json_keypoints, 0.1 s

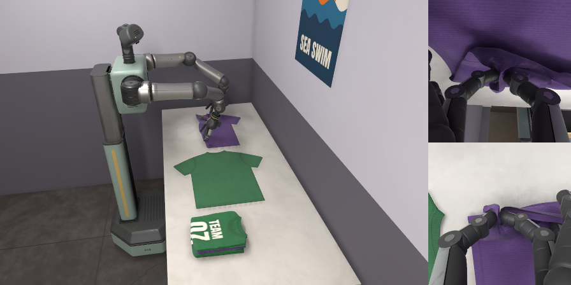R 474 -13 856, -41 1 -91, 1 100 0, 2, tips 0 -12 143, 23 78 145, 0 8 144, -23 77 145. L 551 293 860, -41 0 -91, 0 -100 0, 3, tips 0 12 144, 23 -88 140, 0 -8 145, -23 -91 139. Base. Camera 278 -1762 1939, 12 83 -54, 99 -15 -1
{"right": {"points": [523.5, -14.2, 965.1, 474.1, -24.3, 855.7, 474.3, -2.4, 855.8], "thumb": [0.0, -11.7, 143.1], "index": [23.0, 77.9, 145.1], "middle": [0.0, 7.9, 144.4], "ring": [-23.0, 77.5, 145.3]}, "left": {"points": [600.9, 292.5, 968.9, 551.4, 281.2, 859.5, 551.5, 303.8, 859.5], "thumb": [0.0, 12.0, 144.2], "index": [23.0, -87.9, 139.8], "middle": [0.0, -8.3, 144.9], "ring": [-23.0, -91.0, 138.7]}, "base": [0.0, 0.0, 0.000]}

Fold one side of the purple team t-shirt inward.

{"right": {"points": [519.5, -13.9, 973.0, 471.1, -23.5, 863.1, 471.0, -2.9, 863.3], "thumb": [0.0, -7.2, 141.9], "index": [23.0, 78.3, 144.8], "middle": [0.0, -0.1, 141.2], "ring": [-23.0, 77.7, 145.3]}, "left": {"points": [592.8, 292.3, 985.4, 544.1, 282.0, 875.7, 544.2, 302.0, 875.6], "thumb": [0.0, 9.8, 143.4], "index": [23.0, -87.0, 140.1], "middle": [0.0, -6.3, 144.4], "ring": [-23.0, -93.6, 136.6]}}
